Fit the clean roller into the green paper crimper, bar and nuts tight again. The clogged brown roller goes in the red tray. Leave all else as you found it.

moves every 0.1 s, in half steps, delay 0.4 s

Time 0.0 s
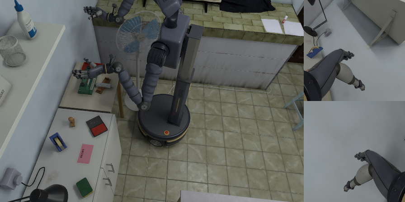C555 R403742607409493460460498591096t515488623i521606624m504606625r487607622l472604602e499692633 L409749488408495540540503592096t515512623i521394624m504394625r487393622l472396602e504818469

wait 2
Li501500500r500511501l500502501
Li502500500m501500500r500542494l502524507
Li502500500m502500500r502563467l506554496
Lr503550448l507560468
Ll505538455
Ll501511465
Ll500500486
Lr500500498l500498495
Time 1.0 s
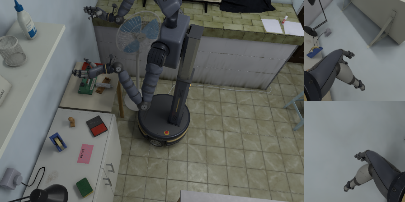C555 R403742607409493460460498591096t515488623i521606624m504606625r487607622l472604602e499692633 L409749488408495540540503592096t515512623i523395624m506394625r490460580l478459586e504818469

Lr500499496l501499497
Ri501500500r500489501l500498501 Lr500499496
Ri502500500m501500500r500458494l502476507 Lr500500498l500500499
Ri502500500m502500500r502437467l506446496 Lr500500499
Rm502500500r503450448l507440468
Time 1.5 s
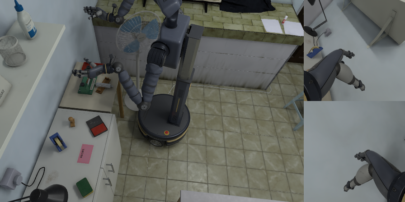C555 R403742607409493460460498591096t515488623i521606624m504606625r487607622l472604602e499692633 L409749488408495540540503592096t515512623i523394624m506394625r490460569l479461561e504818469

Rl505462455
Rl501489465
Rl500500486
Rr500501495l500501494
B500500502
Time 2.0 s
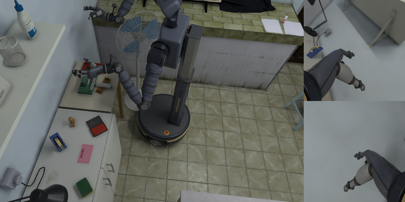C555 R403742607409493460460498591096t515488623i523606624m506606625r490539575l479538576e499692633 L409749488408495540540503592096t515512623i523394624m506394625r490460566l479461560e504818469

B500500506
B500500513
B500500521
L501500497 B500500528
B500500533
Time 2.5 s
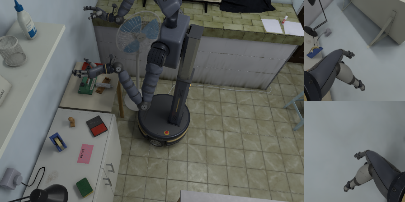C555 R402742605409493459459498591096t515488623i523606624m506606625r490540566l478539560e499692632 L409749487408495539539503592096t515512623i523394624m506394625r490460566l479461560e504818469

R501500497 B500500538
L502500499 B500500544
B500500550
R501500497 B500500556
B500500560
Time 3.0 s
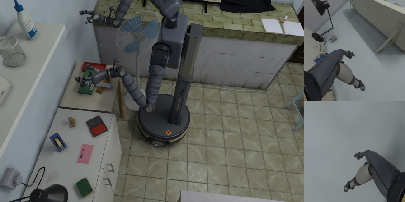C555 R398742588414493449449498586096t515488623i523606624m506606625r490540566l478539560e490692625 L417749472404495529529503596096t515512623i523394624m506394625r490460566l479461560e514818463

L502500499 B500500564
R500498500 B500500568
B500500573
L502500499 B500500576
R502500499 B500500578
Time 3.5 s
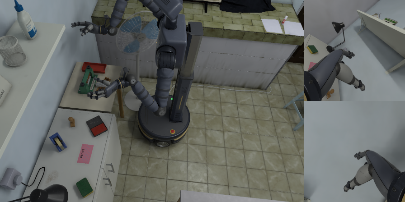C555 R394742553427493432432498573096t515488623i523606624m506606625r490540566l478539560e477692609 L439750443400495508508503600096t515512623i523394624m506394625r490460566l479461560e535818456

B500500580
B500500582
B500500583
B500500584
B500500585
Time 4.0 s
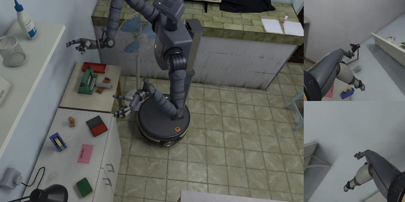C555 R403742501452493412412498548096t515488623i523606624m506606625r490540566l478539560e464692584 L480750412403495476476503597096t515512623i523394624m506394625r490460566l479461560e564818454

B500500584
B500500583
L501498502 B500500582
B500500580
B500500577
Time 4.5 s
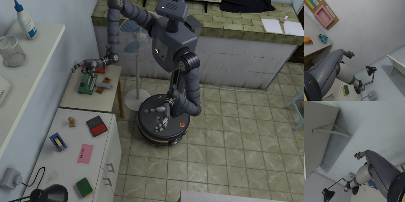C555 R425742459479493402402498521096t515488623i523606624m506606625r490540566l478539560e460692553 L524750396414495449449503586096t515512623i523394624m506394625r490460566l479461560e596818462

B500500574
B500500571
B500500567
B500500562
B500500558
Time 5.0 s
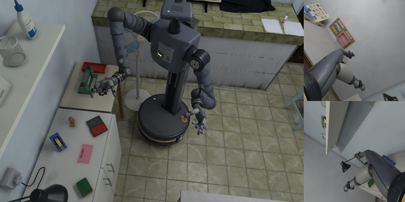C555 R462742422512493401401498488096t515488623i523606624m506606625r490540566l478539560e464692524 L577750394435495424424503565096t515512623i523394624m506394625r490460566l479461560e621818478

L497500499 B500500553
B500500547
B500500541
R497500502 L498498501 B500500536
B500500530
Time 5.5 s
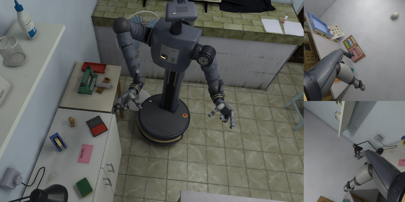C555 R492742405532493406405498468096t515488623i523606624m506606625r490540566l478539560e474692504 L610750401452495412412503548096t515512623i523394624m506394625r490460566l479461560e637818495

B500500524
L497500499 B500500517
R496498501 B500500511
L497500499
B506500500
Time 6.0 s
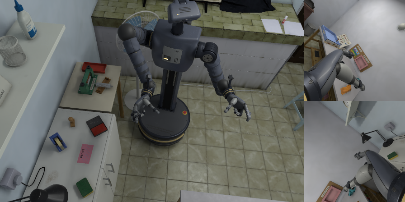C555 R512742398545493411411498455096t515488623i523606624m506606625r490540566l478539560e481692494 L630749410464495407407503535096t515512623i523394624m506394625r490460566l479461560e644818506

B517500499
B528500499
B539500499
B548500499
B556500499
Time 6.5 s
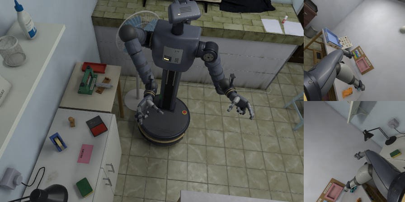C555 R513741395546492411411498454096t515488623i523606624m506606625r490540566l478539560e481692489 L631749408466494406406503534096t515512623i523394624m506394625r490460566l479461560e644818504

B561500498
B564500498
B565500499
B564500499
B561500499
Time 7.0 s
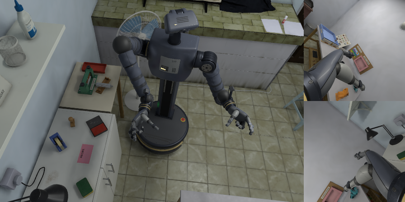C555 R506742369546493411411498454096t515488623i523606624m506606625r490540566l478539560e474692463 L623749382465495406406503535096t515512623i523394624m506394625r490460566l479461560e637818478

B555500499
B547500499
B538500499
B528500499
B517500500
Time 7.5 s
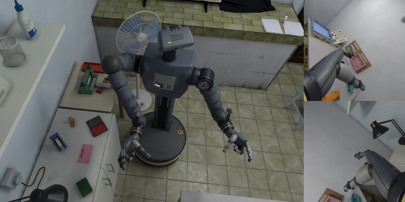C555 R496742335545493411411498455096t515488623i523606624m506606625r490540566l478539560e465692431 L614750348465495406406503535096t515512623i523394624m506394625r490460566l479461560e628818444

hold
R503496508
hold
hold
hold
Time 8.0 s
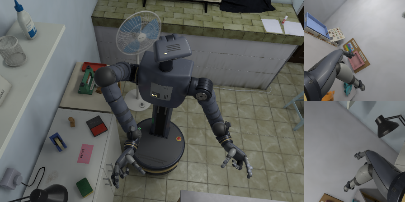C555 R492742322545493411411498455096t515488623i523606624m506606625r490540566l478539560e461692418 L610750334465495407406503535096t515512623i523394624m506394625r490460566l479461560e624818431

hold
hold
hold
hold
hold
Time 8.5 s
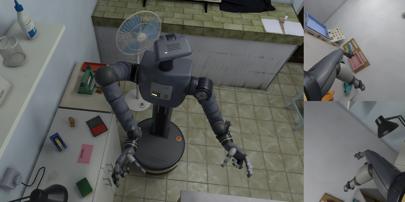C555 R492742323545493411411498455096t515488623i523606624m506606625r490540566l478539560e461692418 L610750335465495407406503535096t515512623i523394624m506394625r490460566l479461560e625818432

hold
R500506500503500498500
R502518499507498496500
R502534499512496490500e494508494
R503550498520496482500e493512493
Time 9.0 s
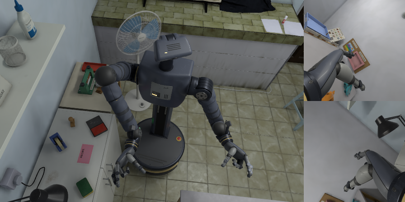C555 R493742323545493411411498455096t515488623i523606624m506606625r490540566l478539560e461692418 L610750336465495407406503535096t515512623i523394624m506394625r490460566l479461560e625818432

R507568500526494478500e488516489
R512584504531492475500e484520487
R515596512537492469500e481524486
R522608519544492462500e479528485
R529614529549492458500e477532484
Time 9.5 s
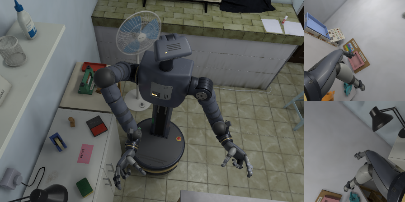C555 R494754323548500412413516453096t515488623i523606624m506606625r490540566l478539560e459695416 L610749336465495407406503535096t515512623i523394624m506394625r490460566l479461560e625818432

R535620542553492453500e476534485
R543622555558494450500e473538484
R552616569562494445500e473542484
R561608582564496441500e471546485
R567596595569498441500e472550487
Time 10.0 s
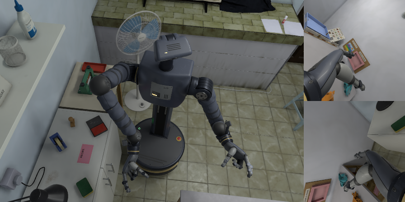C555 R502788332559518421435569467096t515488623i523606624m506606625r490540566l478539560e454703412 L610750336465495407406503535096t515512623i523394624m506394625r490460566l479461560e625818432

R570580604572498439500e473550489
R574560609573500436500e472552490
R576538613574502435500
R568518608579506434500
R555500588585518433500
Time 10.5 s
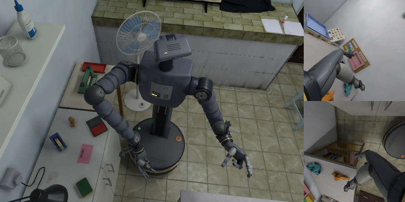C555 R519812354572526435480597516096t515488623i523606624m506606625r490540566l478539560e446717408 L610750336465495407406503535096t515512623i523394624m506394625r490460566l479461560e625818432

R543484563589532432500e480550499
R533472536588538430500e481550500
R521462510583540429500e482550502
R508458487575542432500e482550505
R492458469566544433500e484548505
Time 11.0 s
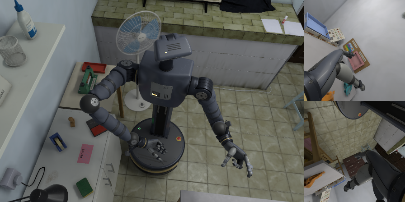C555 R536816380578523442541551576096t515488623i523606624m506606625r490540566l478539560e438732407 L610750336465495407406503535096t515512623i523394624m506394625r490460566l479461560e625818432

R476464456558546436500e486548507
R464474449550544441500e482542509
R453484447542542447500e485542510
R447494451536542453500e491538508
R444500455530540459500e491532508
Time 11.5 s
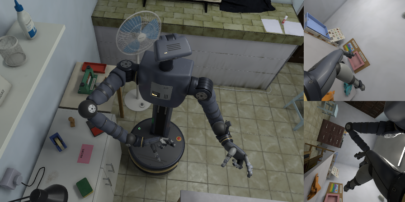C555 R536805375566521427574461555096t515488623i523606624m506606625r490540566l478539560e434745408 L610749336465495407406503535096t515512623i523394624m506394625r490460566l479461560e625818432

R445504464523534466500e493526507
R451506472517530472500e494522506
R460506479512524478500e496518505
R469506485507518486500e498514504
R480506491506512491500e495506503
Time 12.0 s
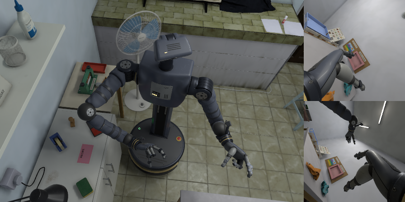C555 R521803362545523414559420510096t515488623i523606624m506606625r490540566l478539560e430754410 L610750336465495407406503535096t515512623i523394624m506394625r490460566l479461560e625818432

R491502497e497502502
Re500500500
hold
hold
hold
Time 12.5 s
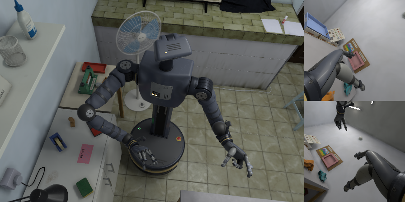C555 R513805358535524410548413495096t515488623i523606624m506606625r490540566l478539560e430757411 L610750336465495407406503535096t515512623i523394624m506394625r490460566l479461560e625818432

B500500498
B500500494
B501500488
B501500481
B501500475
R498500501 L497500499 B502500469
R498500501 B503500464
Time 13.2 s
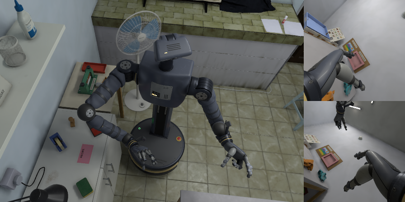C555 R512805358534524409549413495096t515488623i523606624m506606625r490540566l478539560e428756413 L608749334463495407407503537096t515512623i523394624m506394625r490460566l479461560e624818430

B502500458
R497500499500502500500 L497500499 B502500453
B503500448
R499500503 B504500443
B504500439
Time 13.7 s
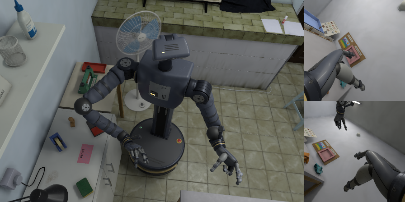C555 R496805361522524406548413489096t515488623i523606624m506606625r490540566l478539560e421756426 L589750325452495412412503548096t515512623i523394624m506394625r490460566l479461560e616818419

L497500499 B504500435
B504500431
B504500428
B504500425
R498500501 B504500422
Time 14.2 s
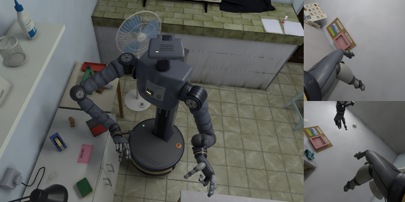C555 R473805370503524403544413479096t515488623i523606624m506606625r490540566l478539560e411757451 L557750317436495423423503564096t515512623i523394624m506394625r490460566l479461560e600818401

B505500419
B505500418
B505500416
B505499415
R501498502 B505499415
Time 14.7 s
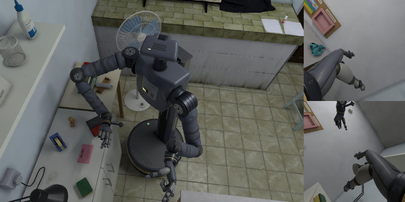C555 R441805393472524407536413466096t515488623i523606624m506606625r490540566l478539560e407757487 L504750316415495447447503585096t515512623i523394624m506394625r490460566l479461560e574818384

B505499415
B505499416
B505499416
B505499418
B504499420
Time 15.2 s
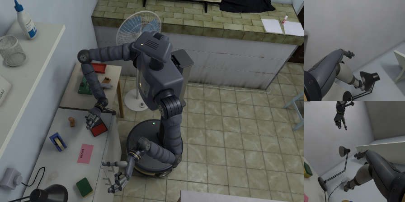C555 R419805422447524419525413458096t515488623i523606624m506606625r490540566l478539560e415757525 L457750330404495474474503596096t515512623i523394624m506394625r490460566l479461560e540818374

B504499422
B504499425
B504499428
B504499432
B504500435
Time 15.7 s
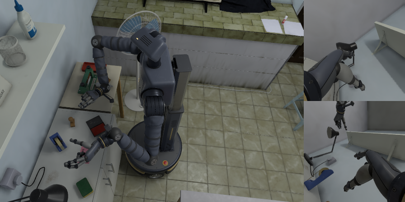C555 R406805459424524439510413452096t515488623i523606624m506606625r490540566l478539560e433757558 L414750360400495505505503600096t515512623i523394624m506394625r490460566l479461560e506818376

B504500439
B503500443
R501500497 B503500449
B502500454
L501500497 B502500459
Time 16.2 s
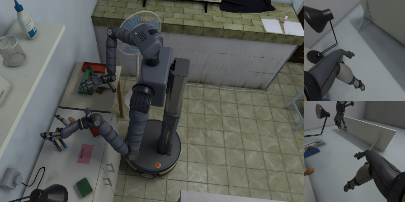C555 R404805492411524461497413451096t515488623i523606624m506606625r490540566l478539560e456757580 L386750395405495531531503595096t515512623i523394624m506394625r490460566l479461560e480818385

B502500464
B502500470
B501500475
B501500481
B501500488
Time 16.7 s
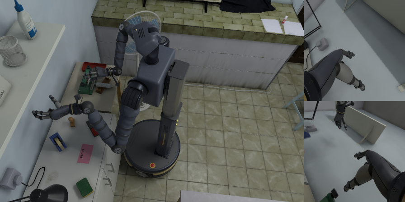C555 R408805516405524479488413453096t515488623i523606624m506606625r490540566l478539560e473757591 L372750424413495549549503587096t515512623i523394624m506394625r490460566l479461560e464818395

R499500498 L502500496 B500500494
R499500498
hold
hold
hold
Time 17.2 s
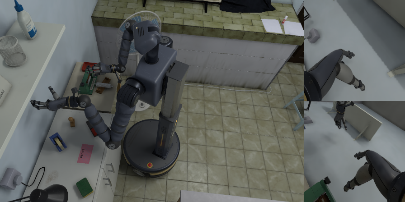C555 R411805523404524485485413453096t515488623i523606624m506606625r490540566l478539560e480757594 L368750433416495554554503584096t515512623i523394624m506394625r490460566l479461560e459818399

Rt500501500i500498501m500499500 L499502503499502498500t500499500i500502501m500501500
R497500507505506492500t500509501i500488501m500491500e512498511 L503506508493512497500t500491501i500512501m500509500
R495502510506510484500t500512501i500486501m500488500e527502523 L505512516488522496500t500488501i500514501m500512500
R494500513507512481500t500514501i501489500m500488500e530502524 L507518522484528494500t500486501i501511500m500512500
R494500516506514480500t500511500i501490500m500488500e528502520 L506520524484532494500t500489500i501510500m500512500
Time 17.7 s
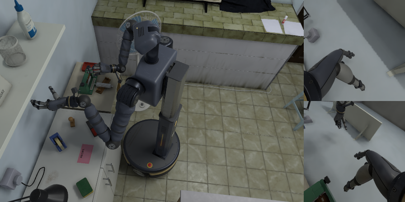C555 R411805523404524485485413453096t515488623i523606624m506606625r490540566l478539560e481757594 L368750433416495554554503584096t515512623i523394624m506394625r490460566l479461560e459818399

R491502515505514478500t500511500i500489500m500488500e528504520 L505520526482532495500t500488500i500511500m500512500
R491502515502514477500t500513500i500489500m500488500e524508515 L503522527481532496500t500487500i500511500m500512500
R491502515499516477500t500512500i500489500m500488500e517504511 L504522528479532497500t500488500i500511500m500512500
R493500514497516478500t500510500i500495500m500490500e513502508 L506522527480532499500t500490500i500505500m501510500
R493500514496514479500t500502500i500495500m500495500e505494504 L504522528480532499500t500498500i500505500m501505500
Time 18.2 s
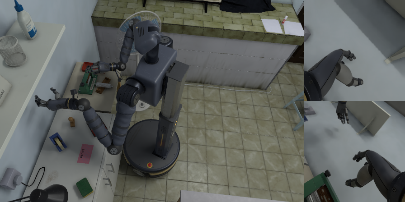C555 R409806527409542498464420452064t515507624i524585626m506587625r490540566l478539560e488757599 L370755440433508574574510566064t515493624i524415626m506413625r490460566l479461560e465810383

R493500514496514479500t500502500m500497500e499484503 L504520528481532500500t500498500m500503500
R492502513494516480500t500502499i500496499m500498499e492482498 L505522530479532501500t500498499i500504499m500502499l500500499
R492502513491518479500t501513497i499493498m500493498r500500497l501501498 L505522530479532504500t501488498i499507499m500507499r500500497l500500498
R491502515491518479500t500502500i500498500m500499500r500500499l500501500 L505522533480532506500t500498500i500501500m500501500r500500499l501500500
R491500515491518482500t500498501i500502501m500502501r500500501 L505522533481532508500t500502501i500498501m500498501r500500501
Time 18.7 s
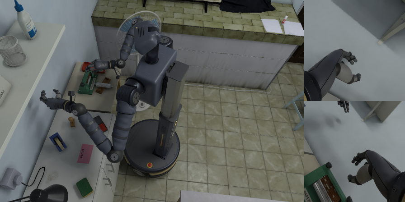C555 R407807531419558508444428459041t515518625i524574626m506574625r490540566l478539560e490756601 L372761448456523587589518541040t515481625i524426626m507426625r490460566l479461560e466794367

R493502514491518482500l500500501 L506524532481532508500l500500501
R492502513490520485500r500500501 L506524532481532508500i500498500
R492500510492518488500 L505522530484528508500
R495502510493516490500 L506518527487524509500e464446504
R495500510493516490500 L505518526489522509500e473478506
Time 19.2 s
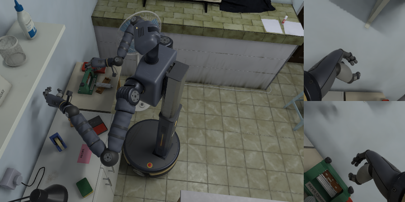C555 R405808535434573515426438476035t515522624i524571625m506572625r490540566l478539560e488753600 L375768456481539590596528508034t515478624i524428626m506428625r490460566l479461559e460771357

R495502510491518489500e487490492 L506518527488524510500e470500512
R492502510491518489500 L506520532486528512500
R492500510492516491500 L507518529488526510500
R495502508496514493500 L505516523491522508500
R497502507496512493500 L506514520492518505500
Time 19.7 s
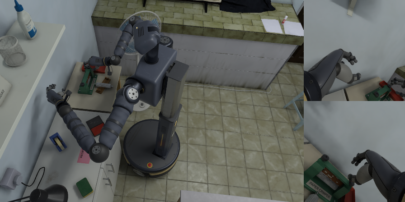C555 R404809539446582519416446495037t515521624i524572626m506573625r490540566l479539560e485751598 L377775465501551586591535478037t515479625i524427626m507427626r490460566l478461560e451758358

R497500507494512494500 L506512520492518505500e475500514
R495500508494514494500 L504514521490518507500e478522517
R495502508494514494500 L504514524491520508500
R495502508494514494500 L505516526490520507500
R495502510493518493500 L506520532488524508500e472558535
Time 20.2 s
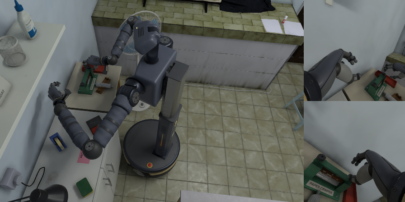C555 R403810541455587520413453510037t515521624i524572626m506573625r490540566l479539560e482751596 L379780471514560579582538457037t515479625i524427626m507427626r490460566l478461560e443758362

R494502513492522491500 L510524537485530510500e464564547
R493502512492524491500 L509526539482532509500e458552553
R492502513492526491500 L506524539482532509500
R492502513493526493500 L508524538483532511500
R494502513493524493500 L510524537483532511500
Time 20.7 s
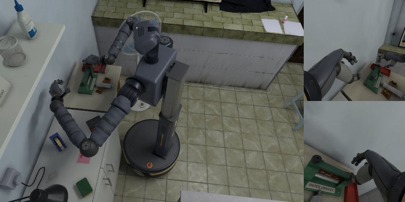C555 R402810544464591521413460527037t515521624i524572626m506573625r490540566l479539560e480752594 L381785478526569567566538435037t515479625i524427626m507427626r490460566l478461560e435773371

R495502510493524493500e486502485 L510522537482530512500
R493502512491526494500e485500484 L510522537482530512500
R494502513491526494500 L510524537484532513500
R494504513492524491500 L509524535485532514500
R492504513493524493500 L509524535487530516500
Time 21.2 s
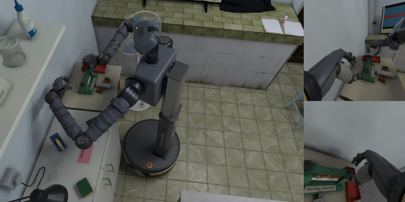C555 R400811547475595521418468548037t515521624i524572626m506573625r490540566l479539560e476753590 L383792487535581547543531415037t515479625i524427626m507427626r490460566l478461560e424781386

R493502512491526494500e484492482 L511522536488530518500
R494502513491526494500e485488484 L511522536489532517500
R494500513492524495500 L510522534489532517500
R494502513492524495500 L510522534490532518500
R494504513491526494500 L512522533493532519500
